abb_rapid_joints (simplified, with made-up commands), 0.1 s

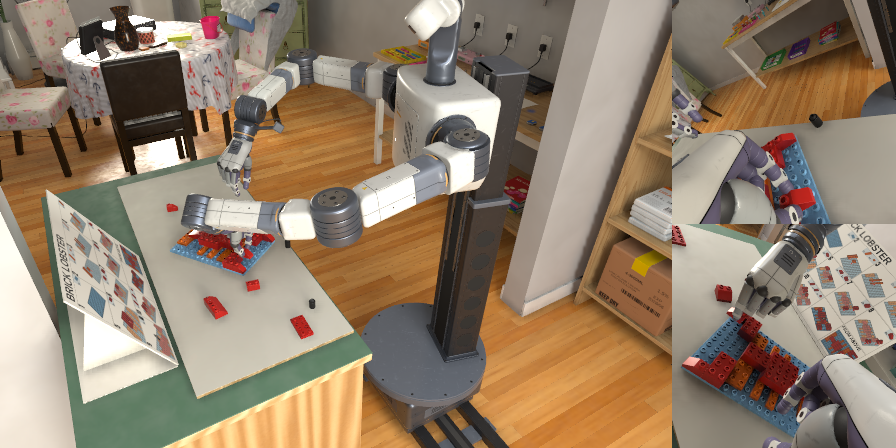R joints 89 48 -93 104 84 -50 8, 563 -118 126, 0 0 -100, 64 77 0, 13, tips 15 27 124, 15 67 126, 6 44 74, -10 41 66, -22 39 60. L joints 83 21 -93 54 129 -85 -97, 581 82 65, -6 -6 -100, 58 81 -8, 2, tips 15 -35 124, 17 -60 125, 6 -45 62, -10 -42 56, -22 -42 51. Torso joints 664. Base. Camera 582 1146 888, -18 -79 -58, -97 23 -1
T_ROB_R: MoveAbsJ [89.4,47.6,-93.1,103.8,84.0,-50.0,8.0], v10, fine, tool0;
T_ROB_R: g_MoveTo 13.4;
T_ROB_R: Set_thumb [14.9,27.0,124.3];
T_ROB_R: Set_index [15.3,66.9,125.6];
T_ROB_R: Set_middle [6.2,43.8,74.1];
T_ROB_R: Set_ring [-9.7,40.7,65.7];
T_ROB_R: Set_little [-21.7,38.9,60.0];
T_ROB_L: MoveAbsJ [82.5,21.0,-93.2,54.4,129.4,-85.4,-96.8], v10, fine, tool0;
T_ROB_L: g_MoveTo 2.3;
T_ROB_L: Set_thumb [15.3,-35.0,124.2];
T_ROB_L: Set_index [16.7,-59.9,125.4];
T_ROB_L: Set_middle [6.5,-44.8,62.4];
T_ROB_L: Set_ring [-10.4,-42.2,56.0];
T_ROB_L: Set_little [-22.0,-41.8,51.0];
Set_torso [663.8];
Set_base [0.0,0.0,0.0];

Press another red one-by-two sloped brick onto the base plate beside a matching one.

T_ROB_R: MoveAbsJ [89.3,47.6,-93.1,103.7,84.0,-49.9,8.0], v10, fine, tool0;
T_ROB_R: g_MoveTo 12.8;
T_ROB_R: Set_thumb [14.9,27.1,124.3];
T_ROB_R: Set_index [14.7,67.0,125.7];
T_ROB_R: Set_middle [6.1,44.0,74.3];
T_ROB_R: Set_ring [-9.7,40.7,65.2];
T_ROB_R: Set_little [-21.6,38.9,60.1];
T_ROB_L: MoveAbsJ [82.5,21.0,-93.1,54.3,129.4,-85.5,-97.0], v10, fine, tool0;
T_ROB_L: g_MoveTo 0.0;
T_ROB_L: Set_thumb [18.2,-53.1,118.1];
T_ROB_L: Set_index [18.7,-42.6,118.9];
T_ROB_L: Set_middle [6.5,-44.8,62.3];
T_ROB_L: Set_ring [-10.4,-42.9,55.2];
T_ROB_L: Set_little [-21.5,-41.8,50.9];
